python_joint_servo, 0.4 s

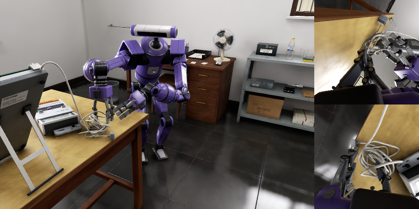R joints 94 74 -30 66 70 -97 35, 752 -446 850, 21 -4 -98, -43 -90 -6, 60. L joints 87 9 -35 84 -137 49 -55, 658 -355 821, 35 -86 -38, 73 0 68, 0. Torso joints 235. Camera 1815 -474 1376, -88 26 -40, 28 96 1
right.servo_j([1.648, 1.294, -0.531, 1.152, 1.227, -1.685, 0.610])
right.gripper.move(0.060)
left.servo_j([1.524, 0.159, -0.610, 1.465, -2.387, 0.849, -0.952])
left.gripper.move(0.000)
torso.move(0.235)

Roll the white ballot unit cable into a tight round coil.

right.servo_j([1.597, 1.277, -0.532, 1.149, 1.228, -1.661, 0.612])
